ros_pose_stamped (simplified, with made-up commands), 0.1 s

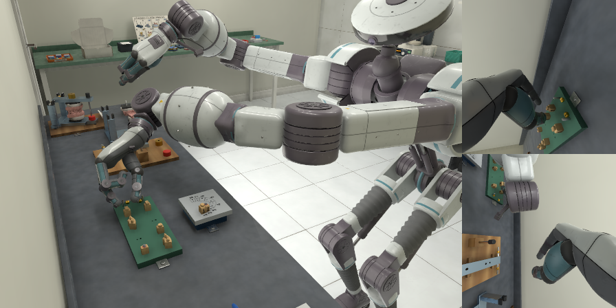R 807 -407 260, 54 -47 -70, 72 69 9, 10, tips 21 37 153, 23 80 155, 9 55 93. L 924 -77 63, 5 73 -68, -100 -1 -9, 10, tips 21 -37 153, 23 -79 155, 9 -54 93. Base. Camera 1046 670 527, -43 -79 -44, -88 48 0
right_pose: {position: {x: 0.8067, y: -0.4071, z: 0.2595}, orientation: {x: 0.381, y: 0.841, z: -0.110, w: 0.368}}
right_gripper: {position: 0.0100}
right_thumb: {thumb_x: 0.0209, thumb_y: 0.0366, thumb_z: 0.1532}
right_index: {index_x: 0.0232, index_y: 0.0796, index_z: 0.1549}
right_middle: {middle_x: 0.0087, middle_y: 0.0545, middle_z: 0.0931}
left_pose: {position: {x: 0.9240, y: -0.0768, z: 0.0627}, orientation: {x: -0.663, y: 0.634, z: 0.254, w: 0.307}}
left_gripper: {position: 0.0096}
left_thumb: {thumb_x: 0.0212, thumb_y: -0.0368, thumb_z: 0.1531}
left_index: {index_x: 0.0234, index_y: -0.0794, index_z: 0.1548}
left_middle: {middle_x: 0.0090, middle_y: -0.0541, middle_z: 0.0930}
base: {forward: 0.0000, left: 0.0000, turn_left: 0.000}

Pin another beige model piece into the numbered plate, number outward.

right_pose: {position: {x: 0.8068, y: -0.4068, z: 0.2596}, orientation: {x: 0.381, y: 0.841, z: -0.110, w: 0.368}}
right_gripper: {position: 0.0103}
right_thumb: {thumb_x: 0.0210, thumb_y: 0.0365, thumb_z: 0.1532}
right_index: {index_x: 0.0228, index_y: 0.0796, index_z: 0.1547}
right_middle: {middle_x: 0.0086, middle_y: 0.0545, middle_z: 0.0932}
left_pose: {position: {x: 0.9241, y: -0.0767, z: 0.0590}, orientation: {x: -0.663, y: 0.634, z: 0.254, w: 0.307}}
left_gripper: {position: 0.0095}
left_thumb: {thumb_x: 0.0213, thumb_y: -0.0366, thumb_z: 0.1532}
left_index: {index_x: 0.0233, index_y: -0.0794, index_z: 0.1547}
left_middle: {middle_x: 0.0089, middle_y: -0.0538, middle_z: 0.0926}
base: {forward: 0.0002, left: 0.0000, turn_left: 0.000}
